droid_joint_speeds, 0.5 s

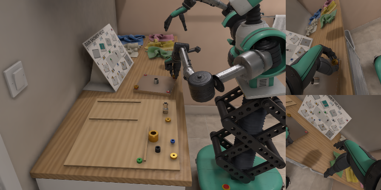R joints 75 99 -35 131 -88 80 -143, 399 -327 239, 0 0 -100, 100 0 0, 96, tips 15 -12 123, 21 106 124, 4 106 125, -13 107 122, -28 104 102. L joints 78 27 -77 114 65 -64 16, 403 -91 39, 0 0 -100, -36 93 0, 23, tips 16 -28 124, 24 -66 125, 6 -67 125, -9 -40 60, -21 -40 54. Torso joints 212. Base. Camera 446 1185 625, 10 -87 -49, -100 -10 -3

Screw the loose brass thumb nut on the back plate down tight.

[0.00, 0.00, 0.00, 0.00, 0.00, 0.00, 0.00, 0.00, 0.000, 0.000, 0.000, 0.000, 0.000, 0.000, 0.000, 0.000, 0.000, 0.000, 0.000, 0.000, 0.000, 0.000, 0.000, -0.02, -0.51, -0.14, 0.02, -0.94, -1.27, 2.23, 0.80, -0.002, -0.007, -0.002, -0.002, 0.001, 0.000, 0.000, 0.004, 0.000, -0.002, 0.000, 0.014, -0.001, 0.002, 0.011, 0.000, 0.000, 0.000, 0.000]
